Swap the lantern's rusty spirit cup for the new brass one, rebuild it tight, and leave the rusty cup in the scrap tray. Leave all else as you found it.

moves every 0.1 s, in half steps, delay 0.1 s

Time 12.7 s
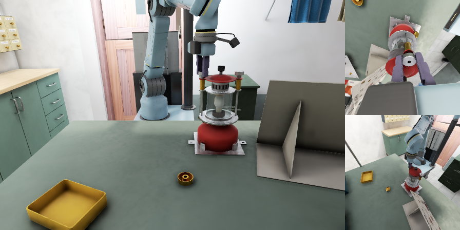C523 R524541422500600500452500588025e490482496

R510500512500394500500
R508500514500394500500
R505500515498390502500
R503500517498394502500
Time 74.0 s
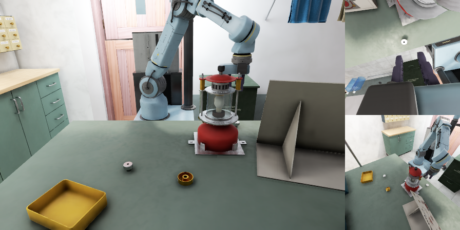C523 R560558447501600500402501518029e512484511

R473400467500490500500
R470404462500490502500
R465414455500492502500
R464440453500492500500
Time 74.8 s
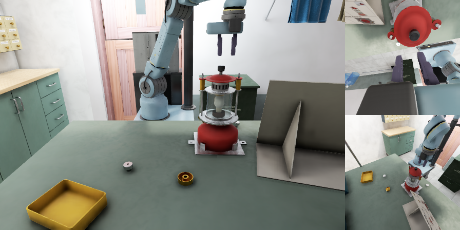C523 R544527428500600500400500506029e507485501

R487510483
hold
hold
hold
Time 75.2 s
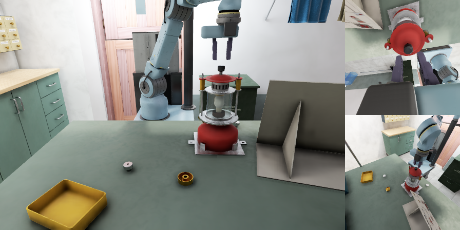C523 R541529424500600500400500505029e506486498

R500500498
R500502498
R500508500
R500518500
R500530500
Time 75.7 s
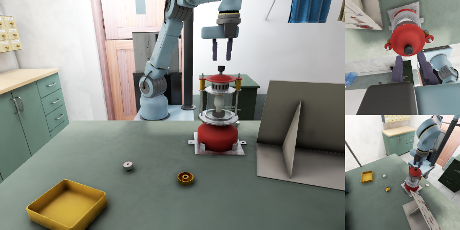C523 R541530424500600500400500505029e506486498

R498538498
R496532499
R494520499
R496510501
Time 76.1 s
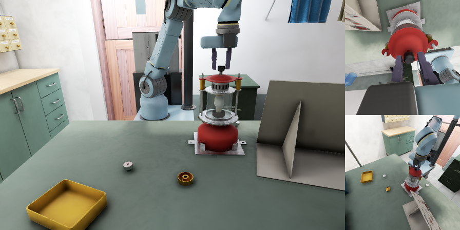C523 R540537423500600500400500505029e506486499

hold
R500500500
R500500500500500500471
R500500500
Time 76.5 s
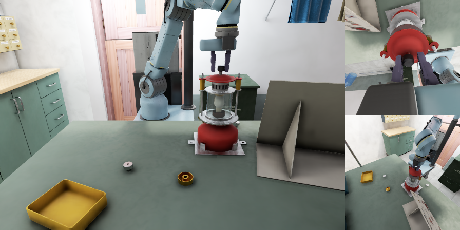C523 R540538424500600500400500505029e506486499

hold
hold
hold
hold
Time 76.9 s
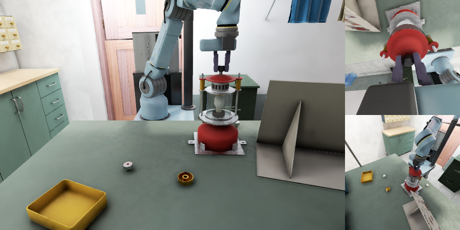C523 R540538424500600500400500505021e506486499

hold
hold
R500488500
R500474500
R500460500
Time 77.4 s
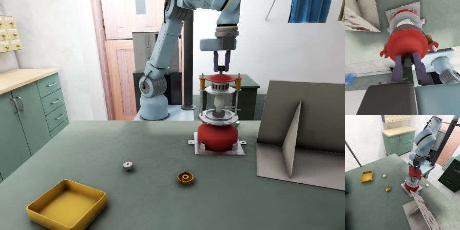C523 R540537423500600500400500505021e506486499

R498452500
R491458503
R483468503
R462478507500498500500
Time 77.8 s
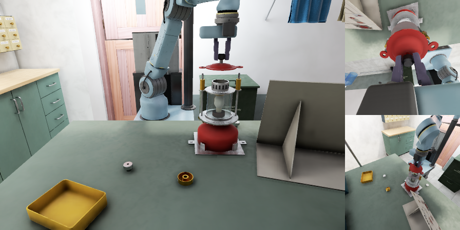C523 R539528424500600500400500505021e505485498

R441488514
R415490519500496500500
R400496523500494500500
R392512523500494500500
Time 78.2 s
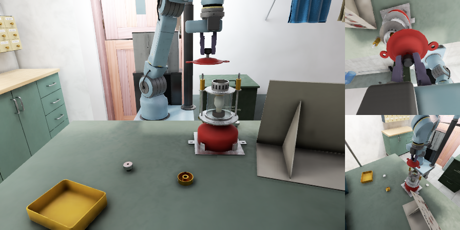C523 R527524426500600500400500503021e497481503

R394528524500494502500
R398544522502494502500
R398552522502494502500
R403558521500494500500
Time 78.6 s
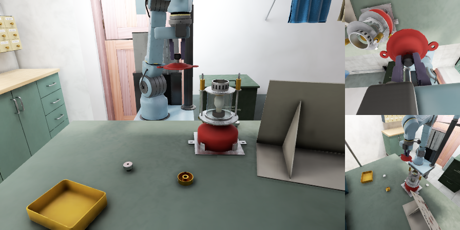C523 R503530432500600500400500498021e485477512

R405560522500494500500
R407564522500494502500
R409564520500494502500
R409562520500494500500
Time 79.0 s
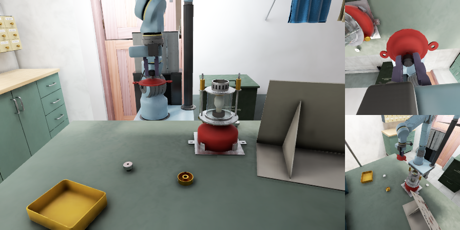C523 R482544436500600501400500493021e478475517

R407564520500494500500
R407566520500494502500
R407566520500494502500e502504476
R409564520
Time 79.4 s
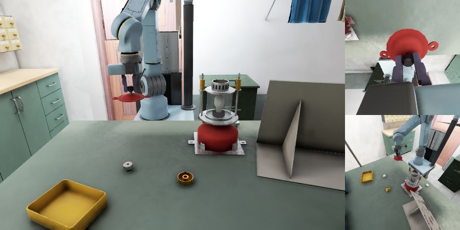C523 R461559441500600501401500488021e475475515

R411564521500494502500
R407564520498494502500
R407564520498494500500
R407562520500494500500
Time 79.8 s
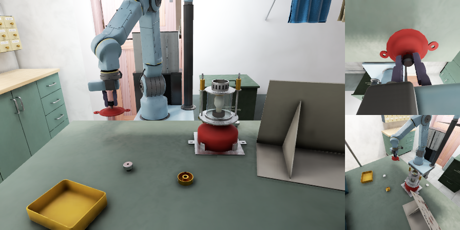C523 R441573446500600500401500484021e475477506

R411562519500494502500
R426562515500496502500
R447556511500498502500
R473546505
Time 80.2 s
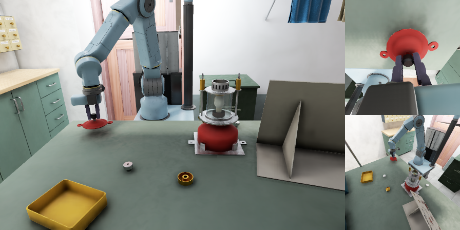C523 R422587450500600500402500480021e468482492

R491534503
R500524500
R500516500
R500508500
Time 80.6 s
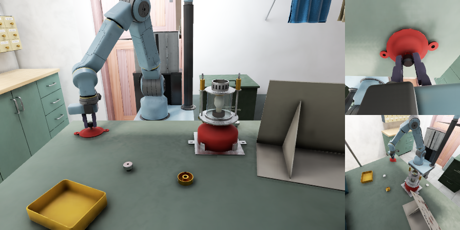C523 R418596451500600500402500479021e464486486

hold
hold
R502508500500500500510
R502508500500500500509
hold
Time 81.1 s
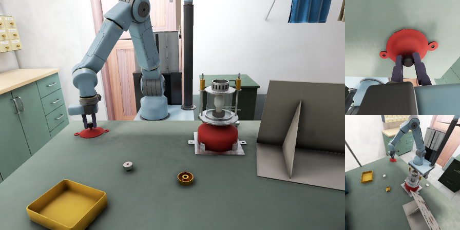C523 R418596451500600500402500479024e464486485

hold
R502492500
R506482501
R508462501
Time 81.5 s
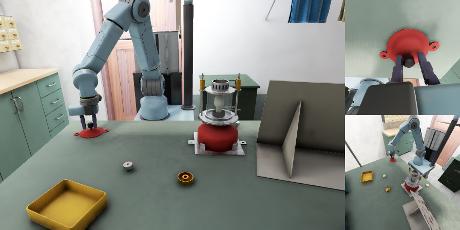C523 R419596451500600500402500479030e464486485

R506440499
R517434495
R541440489500502498500e531480544
R566442483500504498493
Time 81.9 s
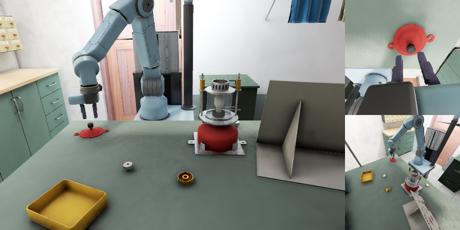C523 R422584450500600500402500480030e467482494

R585442481502506500500
R593438478502508500500
R598436475500506500500
R594440476500506498500
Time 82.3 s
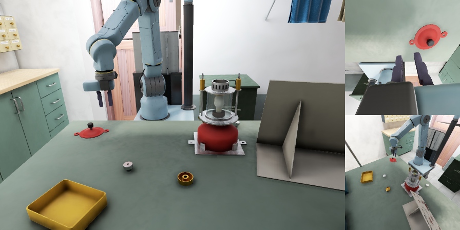C523 R441570445499600500401499485023e474477506

R594440476500508498500
R598438477500508498500
R595438478500506498500
R596438476500506500500
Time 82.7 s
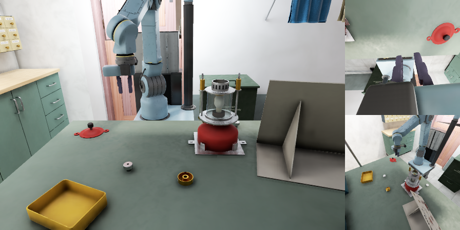C523 R462556440500600500401500490023e475475515

R598436475500506500500
R598438475500506498500
R596444476502506498500
R600446475500508500500
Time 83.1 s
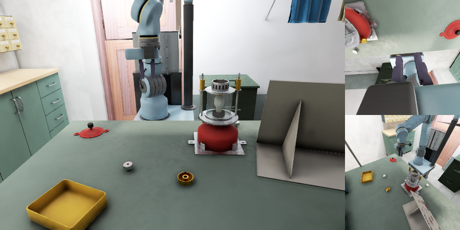C523 R483542435500600500400500495023e478475516

R604450474500508500500
R602464474500506498500e552512469
R607482472500506498500
R602502476500506498500
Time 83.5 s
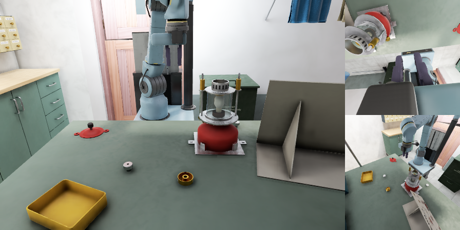C523 R507533429500600500400500501023e487477511

R589520477500506498500
R566528481500504500500
R541524489500502500500
R521514494
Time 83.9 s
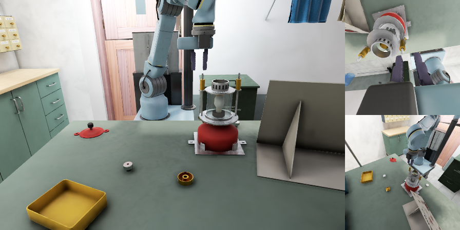C523 R524537425500600500400500504023e498481503

hold
hold
R500500500
R500500500
R500506500
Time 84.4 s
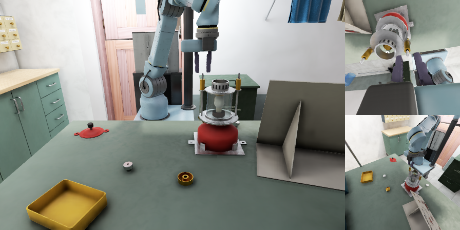C523 R526538424500600500400500505023e500482502

R500514500
R500528500
R500542502500502500500
R496544501
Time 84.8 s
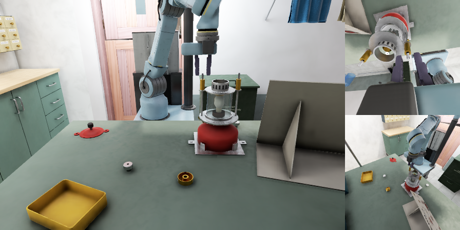C523 R526541424500600500400500504023e500482502

R494532501
R494518499
hold
R500502500
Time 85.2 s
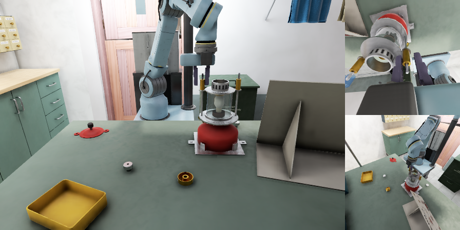C523 R525549425500600500400500505023e500482502

R500500502500500500477
hold
hold
hold
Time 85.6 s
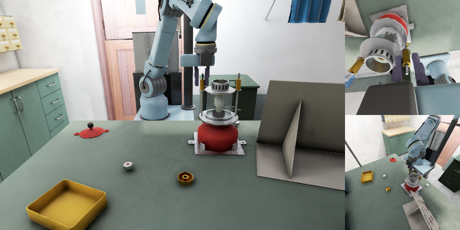C523 R525549425500600500400500505015e500482502

hold
hold
hold
hold
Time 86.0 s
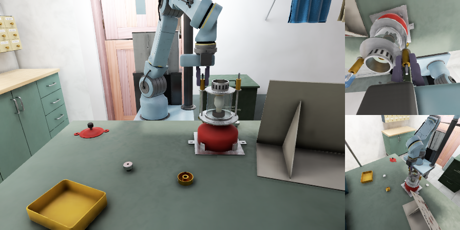C523 R525549425500600500400500505014e500482502

R500488500
R500474500
R498452500
R498434500
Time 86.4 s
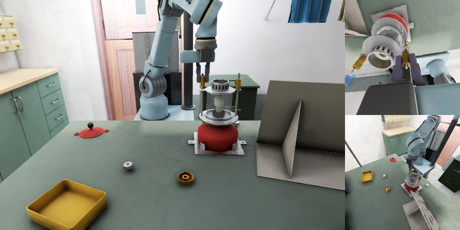C523 R525545425500600500400500505014e500482502

R498428500
R498434498
R489460494
R475488491
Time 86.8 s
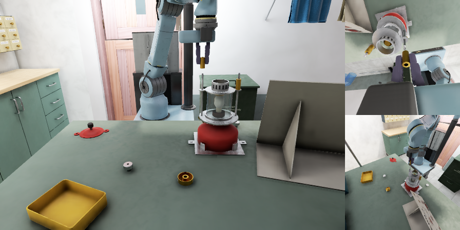C523 R524530424500600500400500505014e498482502

R456520484
R443548480
R435576476
R435594478e499506484
